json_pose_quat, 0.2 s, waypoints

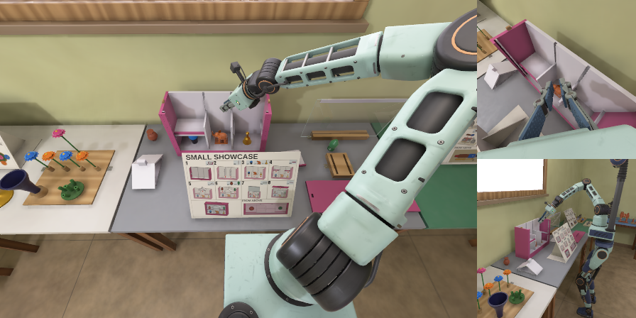R 582 175 306, 47 47 -74, 81 -56 16, 17. Base. Camera -9 134 810, 56 -1 -83, -1 -100 0
{"arm": {"position": [0.582, 0.175, 0.306], "rotation": [0.096, -0.814, -0.457, -0.345], "gripper": 0.017}, "base": [0.000, 0.000, 0.000]}

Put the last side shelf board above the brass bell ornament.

{"arm": {"position": [0.586, 0.128, 0.330], "rotation": [0.061, -0.845, -0.394, -0.356]}}
